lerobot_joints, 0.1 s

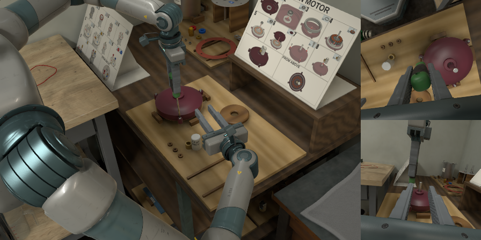R joints 28 23 -44 88 -59 42 -85, 600 62 201, 16 99 0, 99 -16 -1, 34. L joints 87 42 -99 103 -95 80 -130, 594 229 207, -1 0 -100, 21 98 0, 33. Torso joints 841. Base. Camera 50 -782 1055, 36 66 -66, 84 -54 -8
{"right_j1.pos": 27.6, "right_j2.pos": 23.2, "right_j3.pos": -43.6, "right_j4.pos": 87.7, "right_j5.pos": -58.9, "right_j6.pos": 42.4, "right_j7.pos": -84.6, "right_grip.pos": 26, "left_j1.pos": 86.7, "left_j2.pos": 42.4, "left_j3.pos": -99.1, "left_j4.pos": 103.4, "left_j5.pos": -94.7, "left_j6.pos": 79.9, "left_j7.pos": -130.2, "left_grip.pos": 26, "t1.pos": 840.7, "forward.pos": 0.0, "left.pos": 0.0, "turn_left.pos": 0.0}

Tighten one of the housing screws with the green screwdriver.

{"right_j1.pos": 27.6, "right_j2.pos": 23.2, "right_j3.pos": -43.6, "right_j4.pos": 87.7, "right_j5.pos": -59.0, "right_j6.pos": 42.4, "right_j7.pos": -84.6, "right_grip.pos": 26, "left_j1.pos": 87.1, "left_j2.pos": 42.6, "left_j3.pos": -99.0, "left_j4.pos": 104.0, "left_j5.pos": -94.9, "left_j6.pos": 80.2, "left_j7.pos": -129.5, "left_grip.pos": 0, "t1.pos": 840.6, "forward.pos": 0.0, "left.pos": 0.0, "turn_left.pos": 0.0}
